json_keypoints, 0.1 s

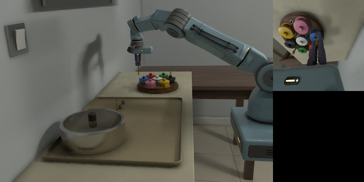R 631 -315 151, 1 1 -100, 100 1 1, 4. Base. Camera 369 1107 457, 18 -94 -30, -98 -18 -5
{"arm": {"points": [629.8, -316.8, 270.5, 619.2, -315.2, 150.4, 643.0, -314.9, 150.7]}, "base": [0.0, 0.0, 0.000]}

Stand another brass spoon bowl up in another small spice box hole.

{"arm": {"points": [620.8, -370.7, 272.5, 612.4, -369.3, 152.4, 632.4, -369.0, 152.7]}, "base": [0.1, -0.2, 0.000]}
